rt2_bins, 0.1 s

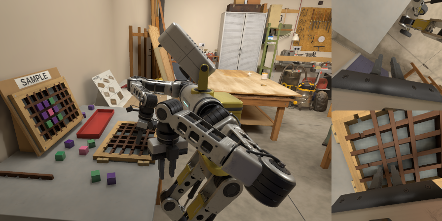R 324 -44 52, 24 -5 -97, -22 -97 0, 23. L 250 329 131, 0 -1 -100, -98 -22 0, 23. Base. Camera 349 851 536, -16 -92 -35, -99 16 3

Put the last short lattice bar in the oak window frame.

0 129 116 145 130 133 128 202 128 128 128 128 128 128 202 128 128 128
